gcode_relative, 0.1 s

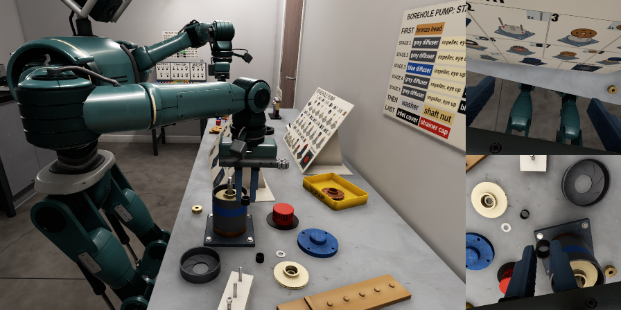R 463 -327 159, 0 0 -100, -100 4 0, 18. L 404 101 280, 0 0 -100, 0 -100 0, 110. Base. Camera 425 -850 457, 2 93 -37, 100 -1 1

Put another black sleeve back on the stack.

T1 G91 G1 X-5.2 Y14.0 Z12.9 A0.0 B-0.1 C4.1 S13.3
